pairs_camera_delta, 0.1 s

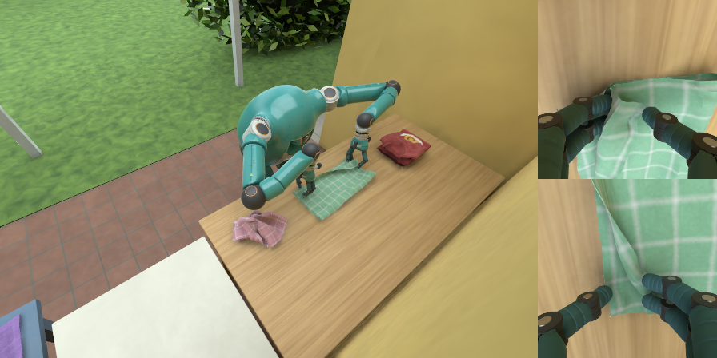R 161 46 1187, -3 67 74, 59 61 -53, 29, tips 0 -24 145, 12 23 147, -12 22 146. L 447 -80 1303, 1 82 57, 59 46 -67, 29, tips 0 24 145, 12 -22 146, -12 -22 146. Base. Camera 1763, 2 -65 -76

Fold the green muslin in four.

R: position x=-1 y=-10 z=-7 rotation rx=+0.7 ry=+0.6 rz=+0.1 grip=+1 thumb thumb_x=+0 thumb_y=-1 thumb_z=+0 index index_x=+0 index_y=+0 index_z=+0 middle middle_x=+0 middle_y=+0 middle_z=+0 | L: position x=-5 y=-12 z=-4 rotation rx=+4.0 ry=-0.1 rz=+0.6 grip=+1 thumb thumb_x=+0 thumb_y=+1 thumb_z=+0 index index_x=+0 index_y=-1 index_z=+0 middle middle_x=+0 middle_y=+0 middle_z=+0
